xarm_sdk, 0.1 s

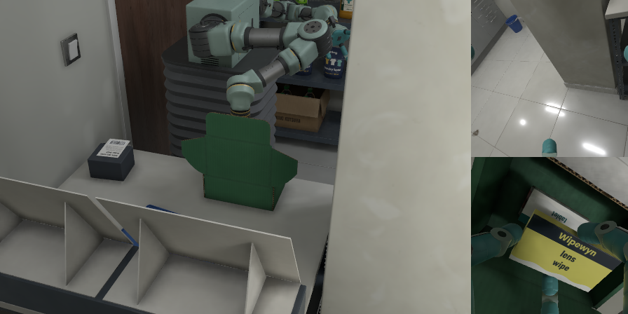R 241 -413 121, -1 1 -100, 100 5 -1, 60, tips 0 -37 146, 33 19 146, -33 20 147. L 434 222 258, 58 -73 -35, -77 -63 4, 142, tips 0 82 147, 71 -41 147, -71 -41 147. Base. Camera 775 -1771 1051, -32 78 -54, 93 37 -1
right.set_servo_cartesian([241.0, -413.2, 121.1, -179.4, -0.5, 92.8])
right.set_gripper_position(357)
right.move_thumb(0.0, -37.1, 145.9)
right.move_index(33.1, 19.0, 146.1)
right.move_middle(-33.0, 19.5, 146.6)
left.set_servo_cartesian([434.1, 222.2, 257.9, 173.7, -69.4, -44.9])
left.set_gripper_position(850)
left.move_thumb(0.0, 82.0, 146.6)
left.move_index(71.1, -41.0, 146.5)
left.move_middle(-71.1, -41.0, 146.5)
base.move(0.0, 0.0, 0.0)

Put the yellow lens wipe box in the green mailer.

right.set_servo_cartesian([242.2, -415.0, 70.2, -180.1, -0.1, 93.2])
right.set_gripper_position(268)
right.move_thumb(0.0, -31.9, 144.8)
right.move_index(23.1, 15.3, 143.9)
right.move_middle(-22.5, 15.0, 144.3)
left.set_servo_cartesian([434.1, 222.1, 257.9, 174.0, -69.3, -45.2])
